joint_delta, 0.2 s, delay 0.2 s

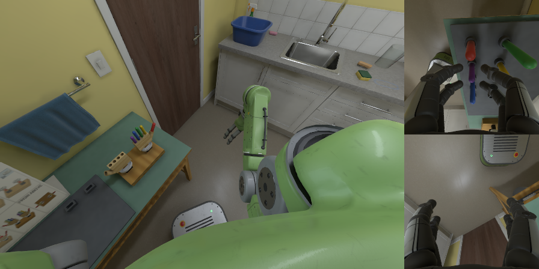R joints 26 -41 94 65 105 165 -11, 380 -341 219, 0 0 -100, 0 100 0, 126, tips 18 -74 147, 18 74 147, -18 74 147, -18 -74 147. L joints 100 37 34 13 144 122 -110, 15 707 93, 13 -22 -97, 86 52 0, 32, tips 19 24 147, 18 -24 147, -18 -24 146, -18 24 146. Torso joints 730. Base. Camera 96 -23 804, 51 -20 -84, -36 -93 0

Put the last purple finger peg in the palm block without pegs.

R500501500500500500500500i500500500m500500500r500500500 L498514445515525456519501t500500500i500500500m500499500r500500500 B500500500
